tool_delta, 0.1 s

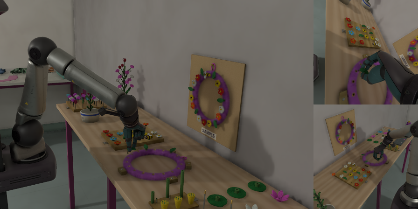R -89 486 1105, 0 100 0, 19 0 98, 13, tips 15 33 124, 24 60 125, 6 61 125, -10 42 56, -22 42 51. Base. Camera 557, 1 26 96, 100 -3 0

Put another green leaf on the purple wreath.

R500503509500500490487t501516495i498493498m500492497r500500500l501499500 B500500500
